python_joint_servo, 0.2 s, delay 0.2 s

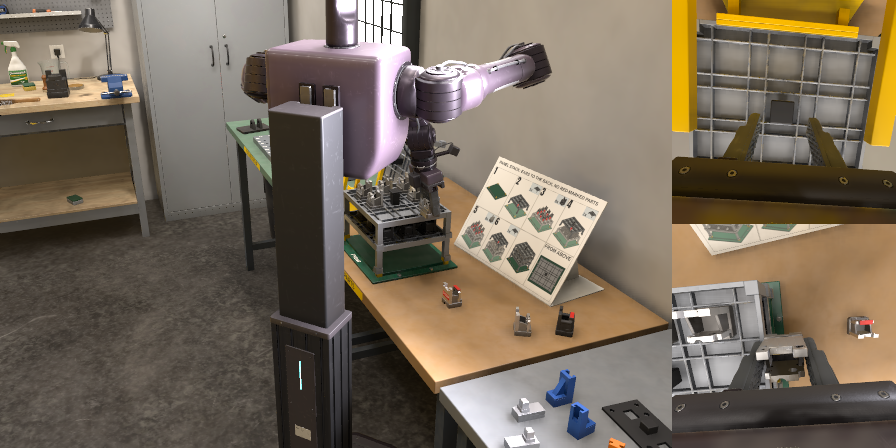R joints 97 26 -118 131 -76 -19 54, 320 -125 208, 15 -13 -98, -65 -76 0, 41. L joints 73 40 -117 57 11 19 88, 725 220 186, 66 -57 -49, 65 76 0, 50. Torso joints 928. Base. Camera -1256 -723 906, 79 45 -41, 49 -87 -2
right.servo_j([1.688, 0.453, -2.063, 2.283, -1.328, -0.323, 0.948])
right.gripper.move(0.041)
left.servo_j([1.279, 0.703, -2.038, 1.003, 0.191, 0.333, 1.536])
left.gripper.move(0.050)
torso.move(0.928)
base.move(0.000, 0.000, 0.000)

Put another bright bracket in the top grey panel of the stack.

right.servo_j([1.787, 0.175, -2.035, 2.088, -1.265, -0.126, 1.014])
right.gripper.move(0.023)
left.servo_j([1.283, 0.707, -2.034, 1.012, 0.181, 0.330, 1.532])
torso.move(0.925)
